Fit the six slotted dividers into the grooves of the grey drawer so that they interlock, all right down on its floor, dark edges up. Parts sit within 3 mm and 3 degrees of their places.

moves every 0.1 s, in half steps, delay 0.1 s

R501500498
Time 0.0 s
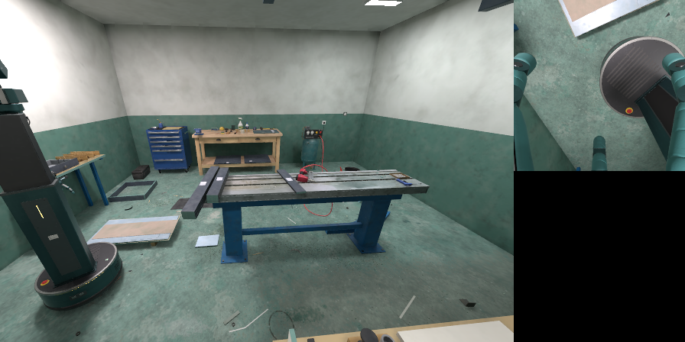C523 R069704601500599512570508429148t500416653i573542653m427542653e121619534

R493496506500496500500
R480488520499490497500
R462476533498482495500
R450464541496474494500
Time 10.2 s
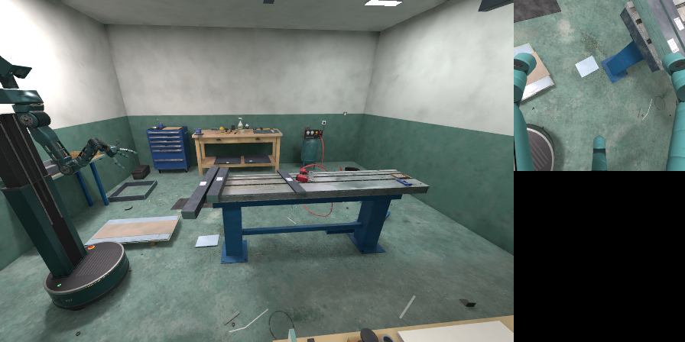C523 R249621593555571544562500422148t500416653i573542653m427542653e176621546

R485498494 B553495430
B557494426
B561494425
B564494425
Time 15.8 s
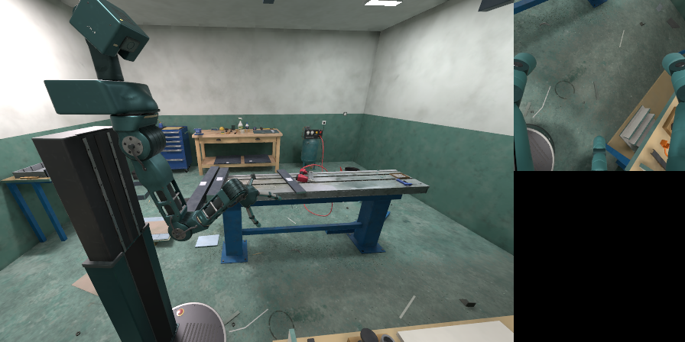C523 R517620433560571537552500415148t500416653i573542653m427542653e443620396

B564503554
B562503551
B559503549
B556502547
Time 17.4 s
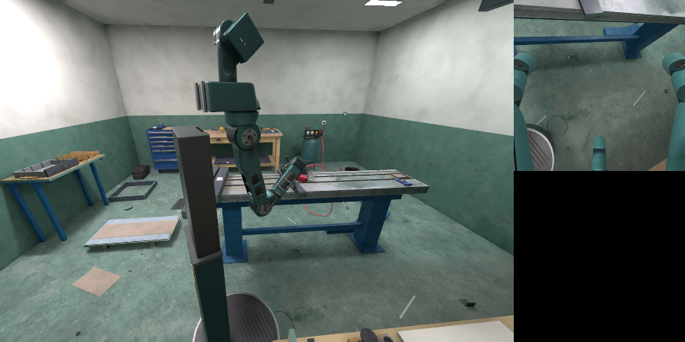C523 R559620502537571560586500448148t500416653i573542653m427542653e508620433

hold
hold
hold
hold
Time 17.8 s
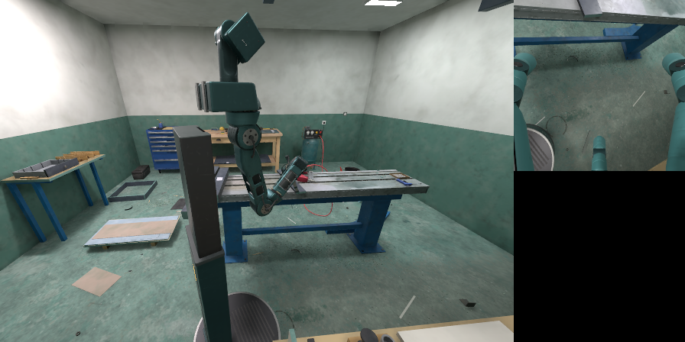C523 R559620502537571560585500448148t500416653i573542653m427542653e508620433

hold
hold
hold
hold
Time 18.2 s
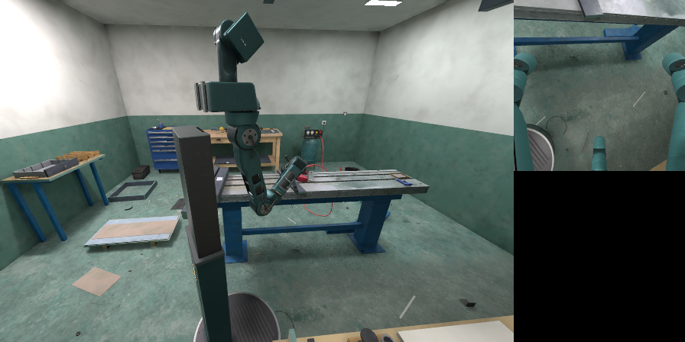C523 R559620502537571561586500449148t500416653i573542653m427542653e508620433

hold
B502500501
B507500503
B516500505
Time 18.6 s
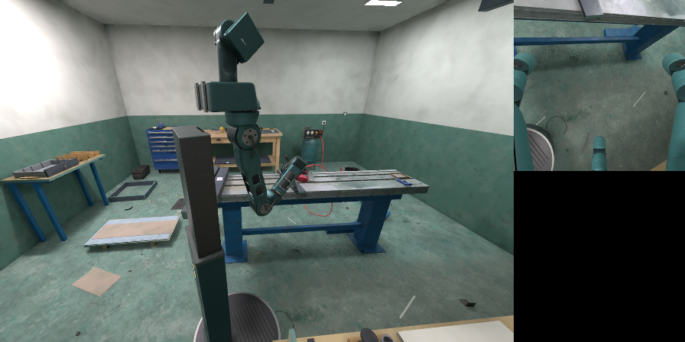C523 R558620503536571561586500449148t500416653i573542653m427542653e508620434

B525500505
B533500504
B540500506
B547500510
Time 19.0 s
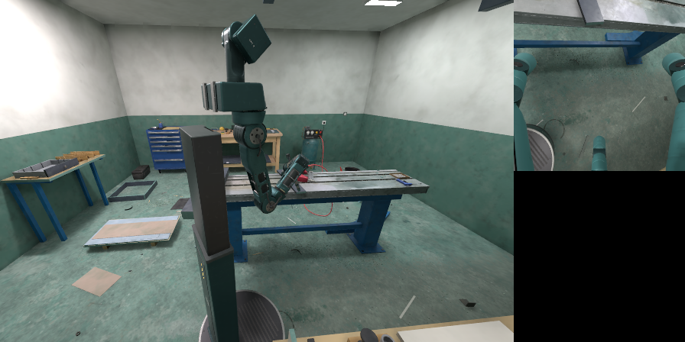C523 R565620512534570562588500453148t500416653i573542653m427542653e519620442

B554499513
B559499516
B563500520
B566500524
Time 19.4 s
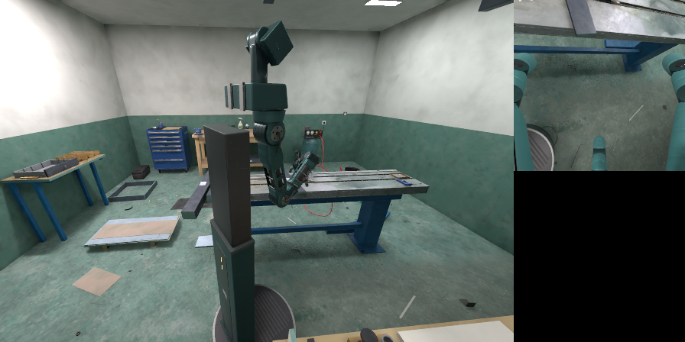C523 R581620529531570564590500457148t500416653i573542653m427542653e540620458

B567500527
B568500526
R499498497 B568500526
B569501530
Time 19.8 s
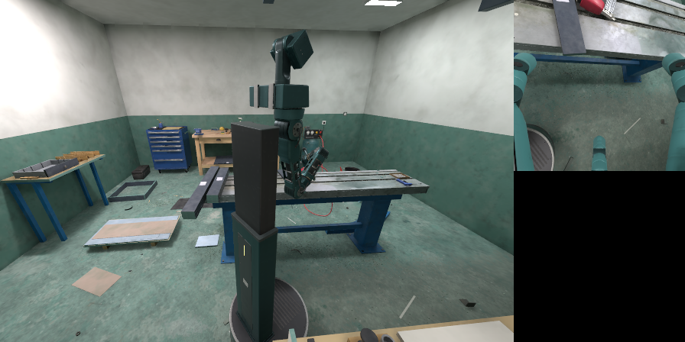C523 R598621553526571566593500463148t500416653i573542653m427542653e561620478

B567501528
B562501523
B557500521
B551500519
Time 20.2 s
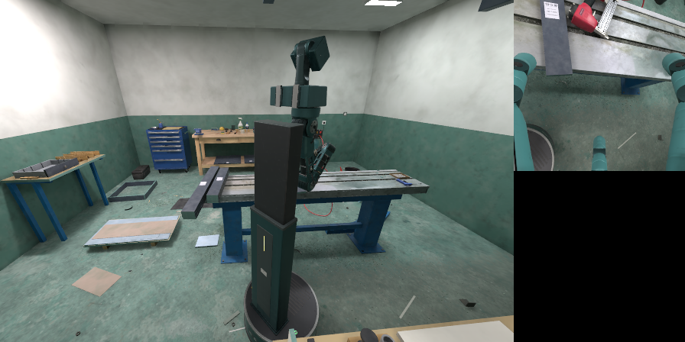C523 R612621577520571568596500471148t500416653i573542653m427542653e580620499

B544500518
B537500516
R498498493 B530500512
B522500509
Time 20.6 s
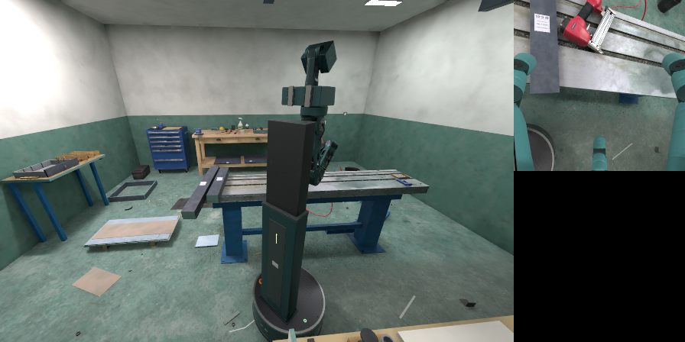C523 R619620593517571569597500476148t500416653i573542653m427542653e591620512

B513500506
R496498499
B504500494
B509500483
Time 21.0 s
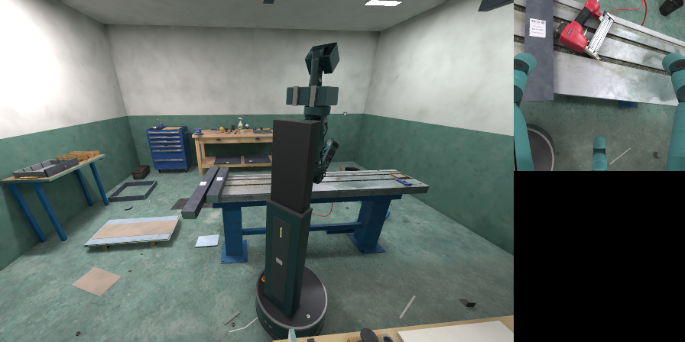C523 R621621598516571569597500477148t500416653i573542653m427542653e594620515

B516499471
R506504507 B522499460
R502506511 B528499453
B533498447
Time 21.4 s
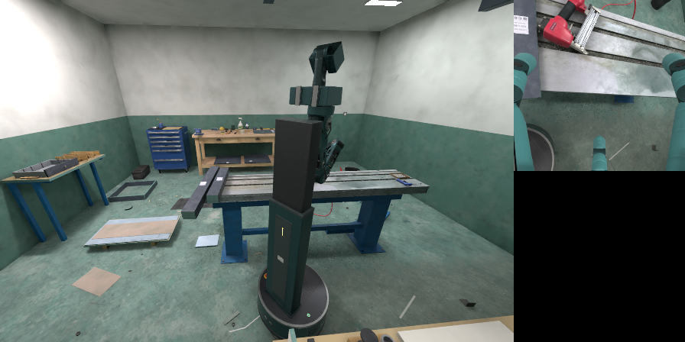C523 R638620595523570567595500468148t500416653i573542653m427542653e603620519

R489504511 B537498439
B541497434
B543497429
R519500484 B546497424
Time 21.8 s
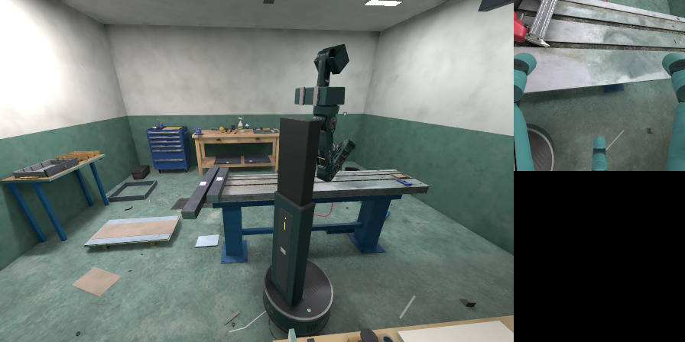C523 R668620593536571561587499450148t500416653i573542653m427542653e622620522

B547496422
B547496422
B546496424
B544497427
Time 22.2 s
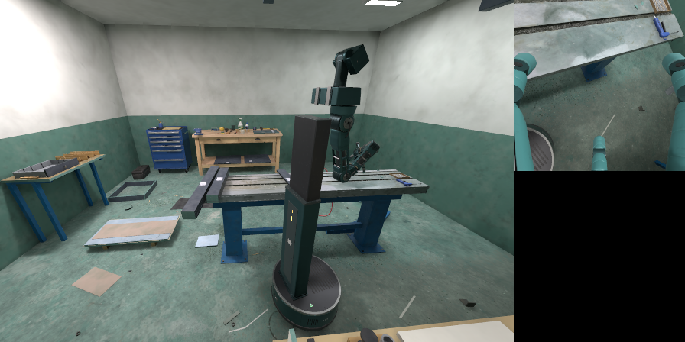C523 R709620576549571551572500431148t500416653i573542653m427542653e645620520

B542497431
B540497435
B536497441
B531498449
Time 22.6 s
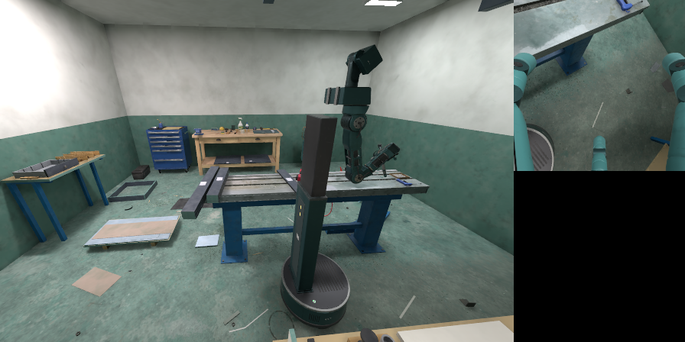C523 R738620557559571540556500417148t500416653i573542653m427542653e664620515

B525498459
R492498505 B519499468
B514499477
R496498500 B508499487
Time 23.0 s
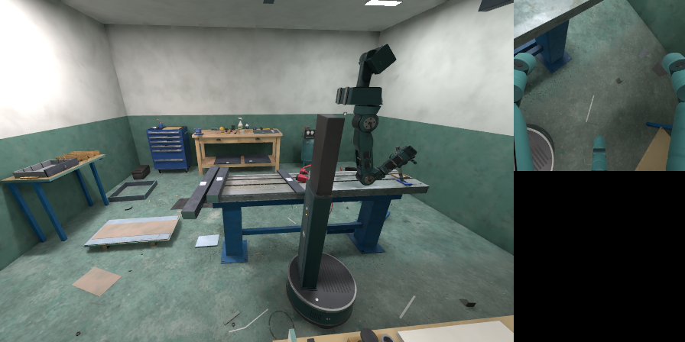C523 R753621543563571532546500411148t500416653i573542653m427542653e673620511

R498498499 B504499496
B508499501
B519499505
B531499512
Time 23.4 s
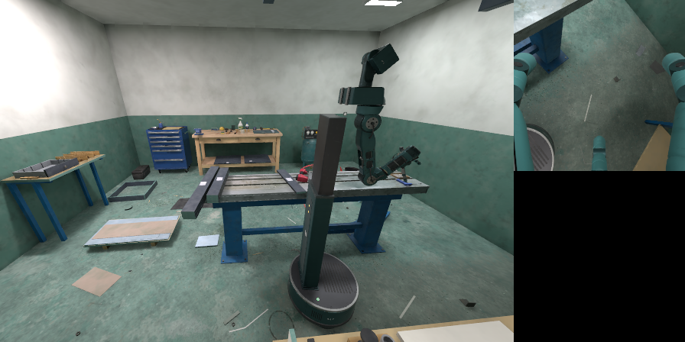C523 R756620541564570531545500411148t500416653i573542653m427542653e678620511

B541500520
B550501525
R510504502 B557501527
B561502527
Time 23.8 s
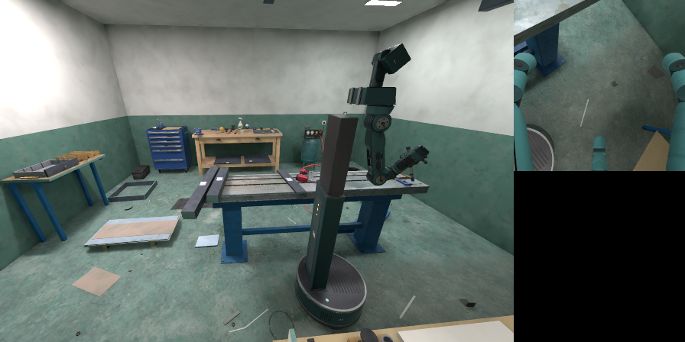C523 R774620546562571534549500413148t500416653i573542653m427542653e699620512

B564502529
B566502528
B566502527
B563503527
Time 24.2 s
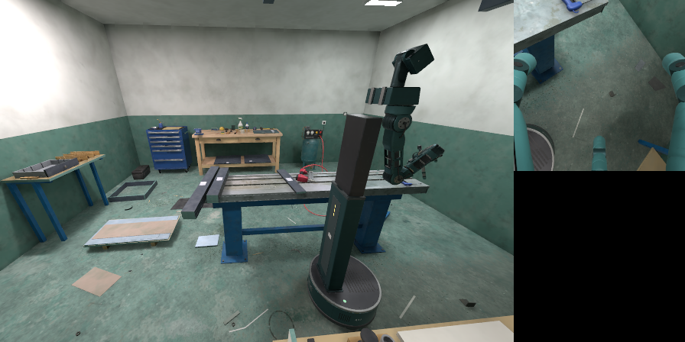C523 R799620555559571539555500416148t500416653i573542653m427542653e727620516

B559503525
B552502519
B544502514
B535502513
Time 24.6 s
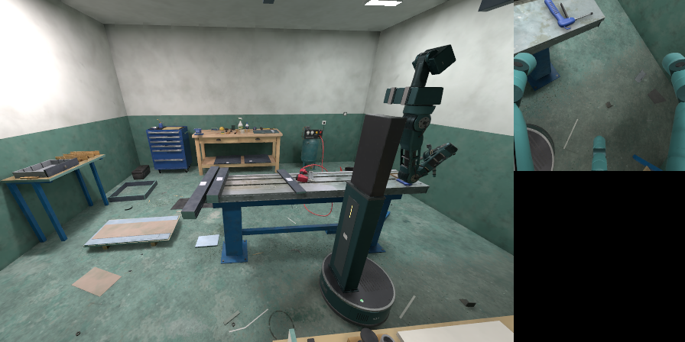C523 R822621565556571543560500420148t500416653i573542653m427542653e750620521

B526501509
R494498498 B515501502
hold
hold
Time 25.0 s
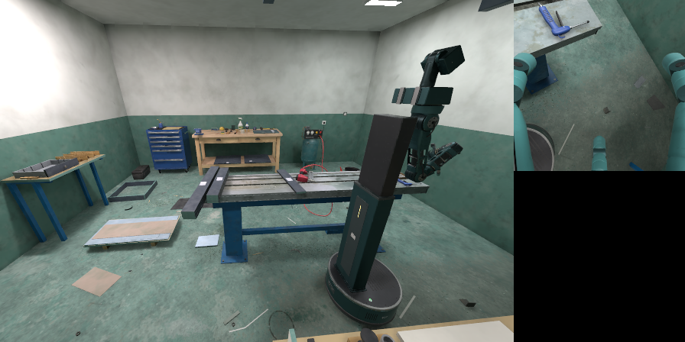C523 R830621570555571544562500422148t500416653i573542653m427542653e757620522

hold
hold
hold
hold
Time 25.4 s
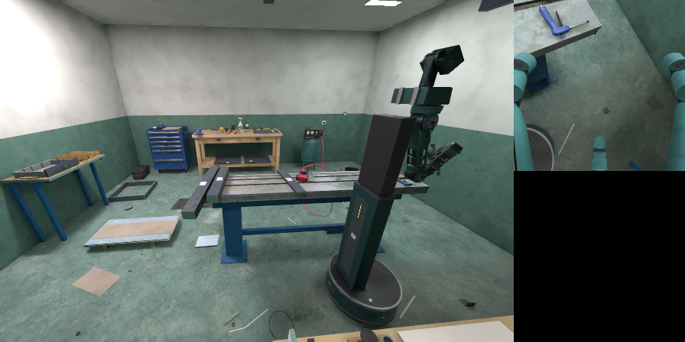C523 R829620569556571544562500422148t500416653i573542653m427542653e757620522

B500500500
B502500500
B506500501
B510500502
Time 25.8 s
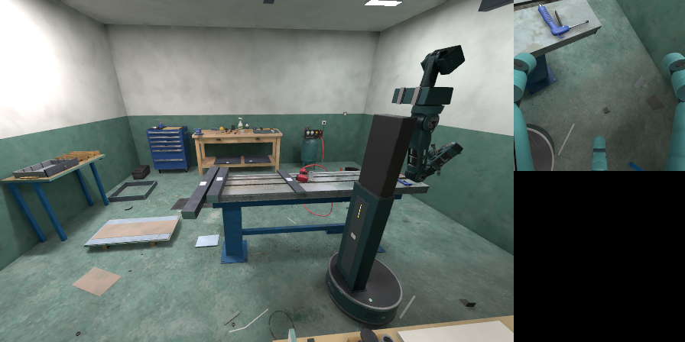C523 R830620569555571544562500422148t500416653i573542653m427542653e758620522

B513500502
B516500503
B519500503
B522500504
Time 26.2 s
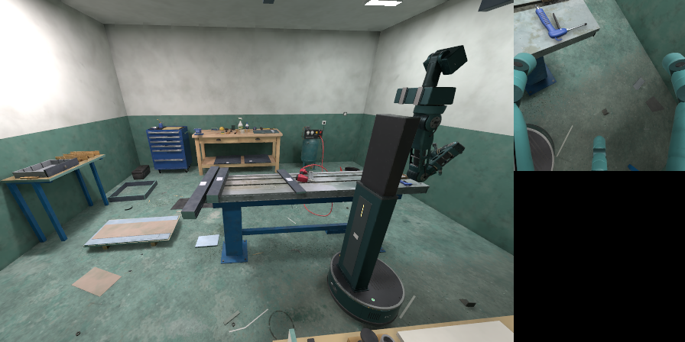C523 R835620572555571545563500423148t500416653i573542653m427542653e765620524

B525500504
B528500505
B532500506
B535500507
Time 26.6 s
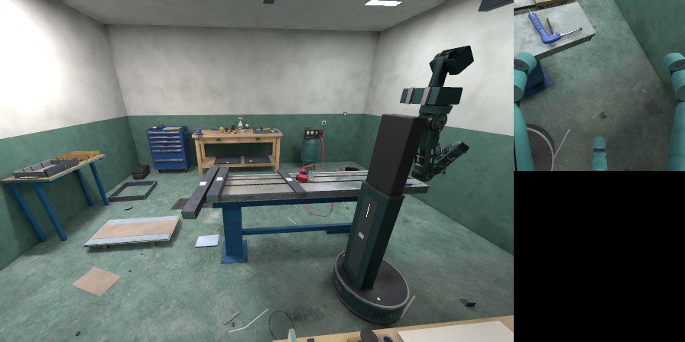C523 R845620575554571545564500424148t500416653i573542653m427542653e777620527

B538500508
B541500509
B543500510
B546500511
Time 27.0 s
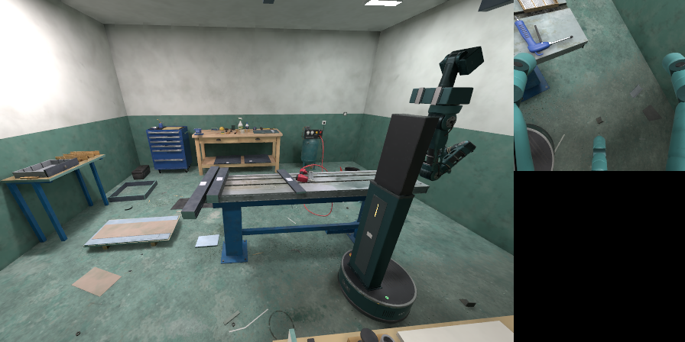C523 R861620581553571547566500425148t500416653i573542653m427542653e794620531

B549501511
B551501512
B553501511
B556500511
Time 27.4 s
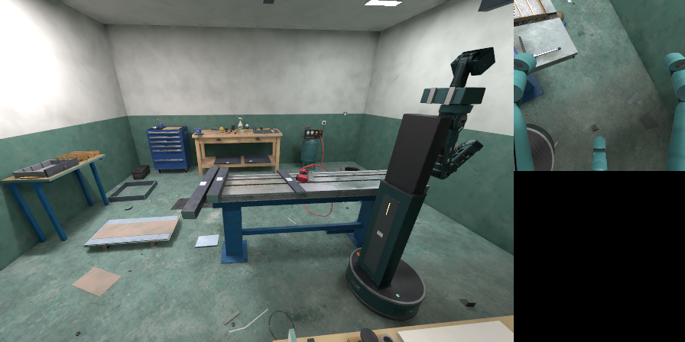C523 R880620590551571549569500428148t500416653i573542653m427542653e815620537

B558501512
B560501514
B562501513
B564501512
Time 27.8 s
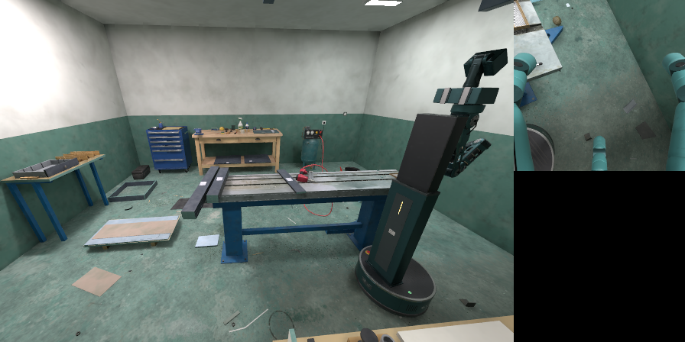C523 R903620600549571551572500430148t500416653i573542653m427542653e841620546

B566501514
B568501514
B569501515
B570501515
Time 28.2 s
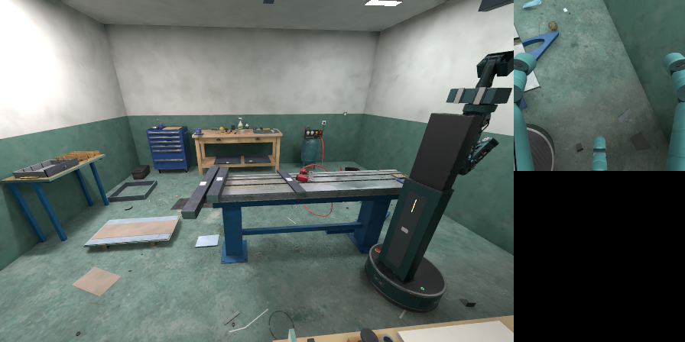C523 R928620613547571553575500434148t500416653i573542653m427542653e868620556

B572501515
B573501516
B573501516
B574501516
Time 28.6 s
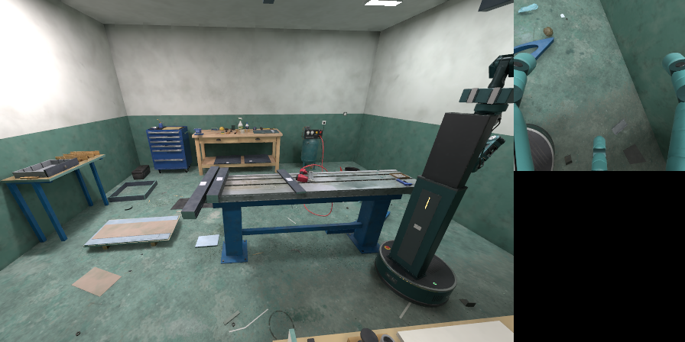C523 R954620629545571555578500437148t500416653i573542653m427542653e898620569

B575501516
B575501517
B576501517
B576501517
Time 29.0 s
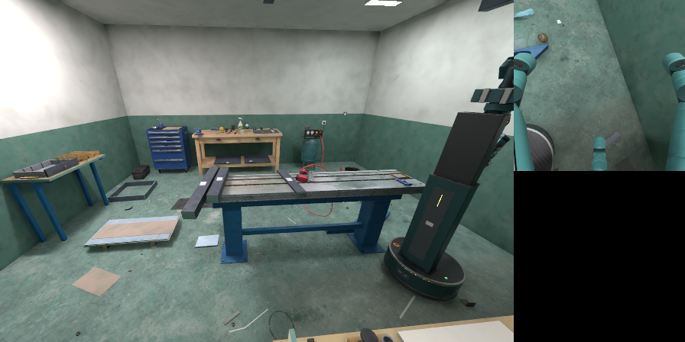C523 R981620646542571557581500441148t500416653i573542653m427542653e928620584

B576501516
B575501516
B575501517
B575501517
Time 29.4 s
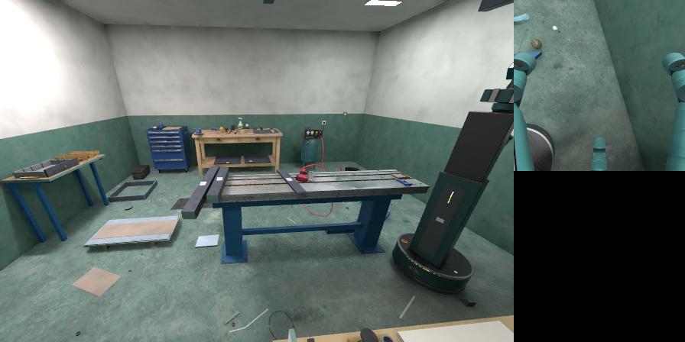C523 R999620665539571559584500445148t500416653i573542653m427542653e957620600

B575501516
B574501516
B573502516
B572502516
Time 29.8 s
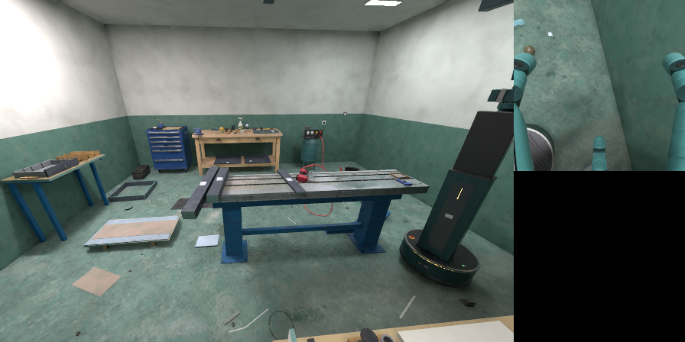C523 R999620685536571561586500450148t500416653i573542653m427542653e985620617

B571501514
B569501513
B568501514
B566501514
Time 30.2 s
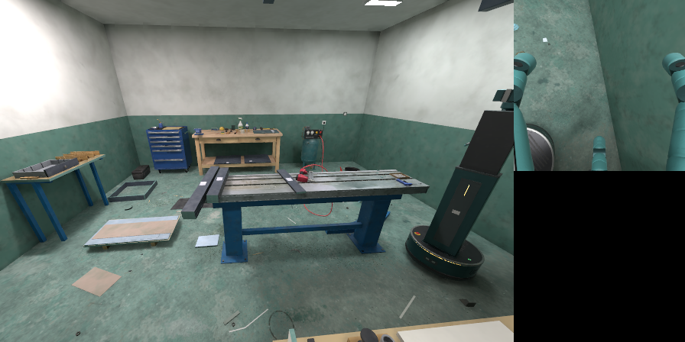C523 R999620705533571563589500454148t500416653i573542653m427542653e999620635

B565501514
B563501514
B561501513
B559501512
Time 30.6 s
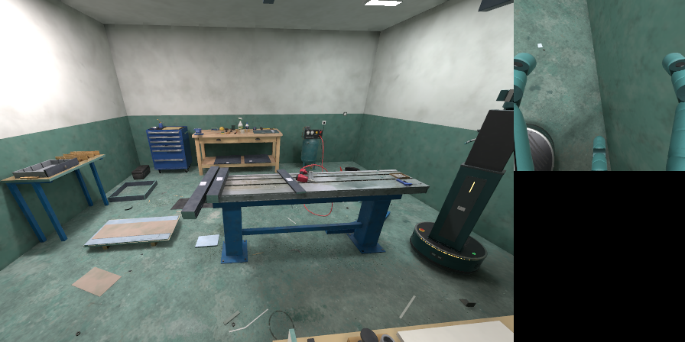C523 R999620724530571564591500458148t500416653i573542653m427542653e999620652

B557501512
B554501511
B552501510
B550501510
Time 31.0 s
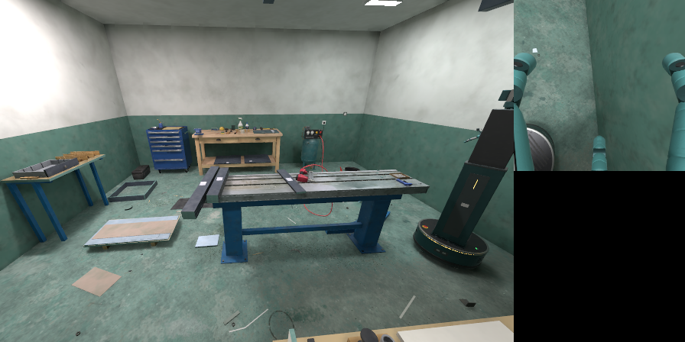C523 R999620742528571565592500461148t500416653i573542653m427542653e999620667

B547501509
B545501509
B542500508
B539500507
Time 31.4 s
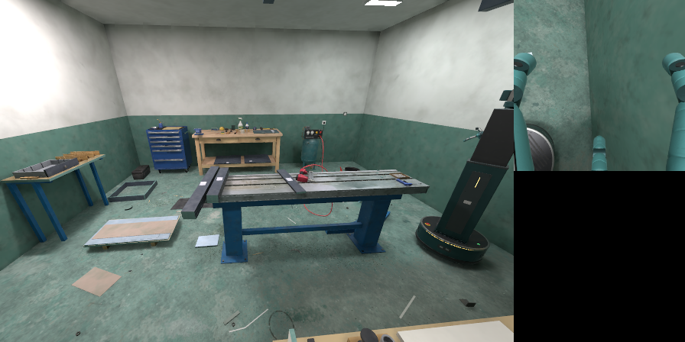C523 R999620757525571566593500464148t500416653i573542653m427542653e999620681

B536500507
B533500508
B530500506
B527500506
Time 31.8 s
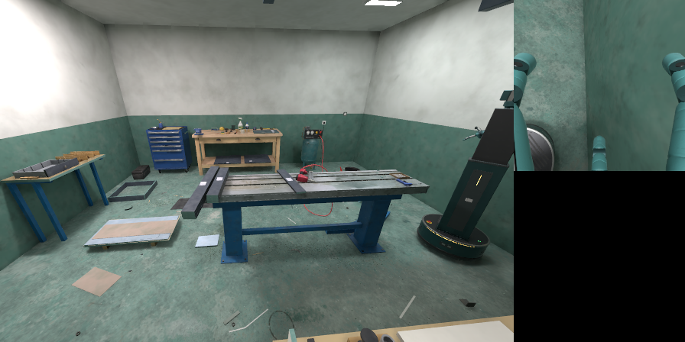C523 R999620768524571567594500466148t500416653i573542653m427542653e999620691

B524500505
B520500505
B517500504
B514500504
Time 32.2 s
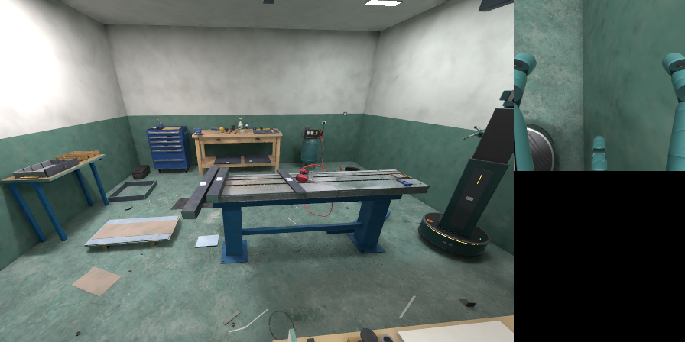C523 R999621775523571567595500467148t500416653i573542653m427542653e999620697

B511500504
B507500503
B504500502
B502500503
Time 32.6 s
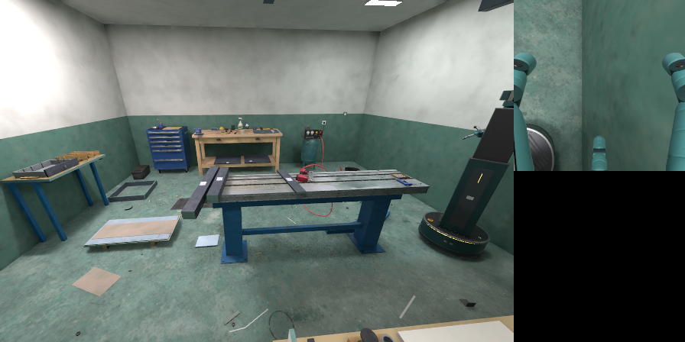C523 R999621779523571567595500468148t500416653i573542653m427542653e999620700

B502500510
B503500522
R499500502 B506500534
B509501543
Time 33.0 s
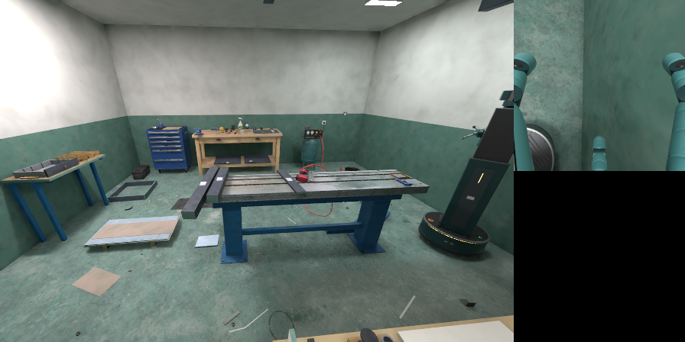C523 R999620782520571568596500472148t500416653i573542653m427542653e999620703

B511501551
B512501559
R497500501 B513501566
B514501572
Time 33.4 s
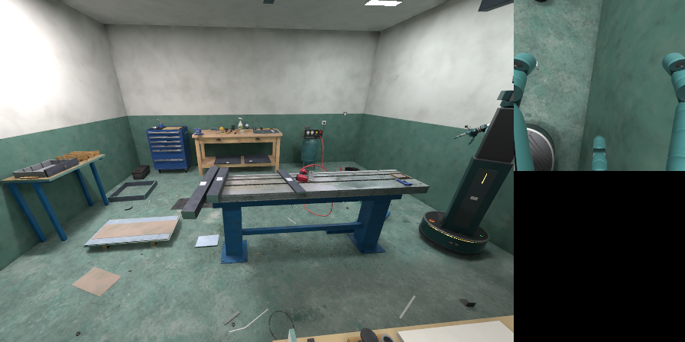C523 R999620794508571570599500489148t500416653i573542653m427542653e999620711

B515501574
B515501576
B515502577
B515502576
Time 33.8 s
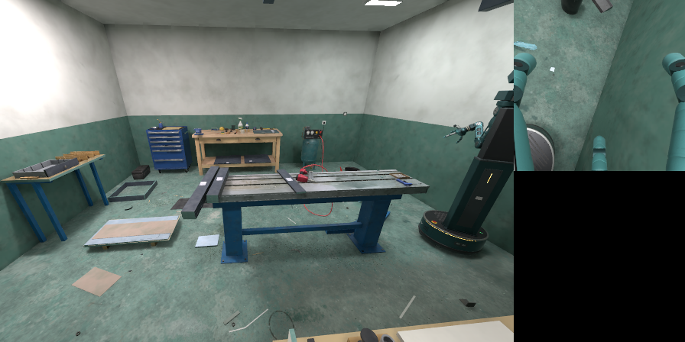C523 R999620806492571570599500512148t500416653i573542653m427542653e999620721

B514501571
B513501566
B512501561
B510501553
